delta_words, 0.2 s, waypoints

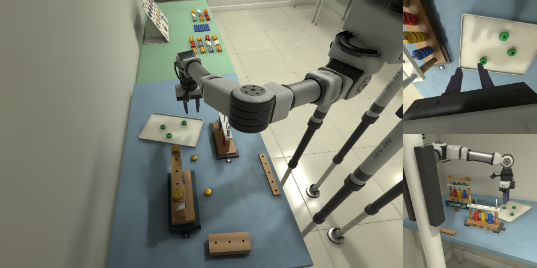R -61 607 681, 1 100 1, -99 1 -13, 35. Base. Camera 1521, -3 75 67, 100 4 0

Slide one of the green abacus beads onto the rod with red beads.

R left 32 down 35 away 19 tipaway 0 B500500500
